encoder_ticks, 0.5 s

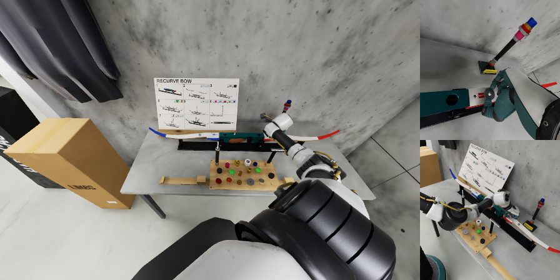R joints 2 56 64 26 -53 63, 353 -738 118, 5 1 -100, 33 -94 1, 14, tips 17 26 107, 17 66 108, 7 45 62, -10 42 56, -22 42 51. Torso joints 442. Base. Head -34 47. Camera 56 -52 756, 56 -38 -73, -57 -82 0
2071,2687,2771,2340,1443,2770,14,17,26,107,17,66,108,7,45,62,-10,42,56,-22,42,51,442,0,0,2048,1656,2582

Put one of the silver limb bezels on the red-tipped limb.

2081,2677,2757,2332,1449,2762,19,16,22,107,17,69,108,7,44,63,-10,42,55,-21,41,52,442,0,0,2048,1656,2582
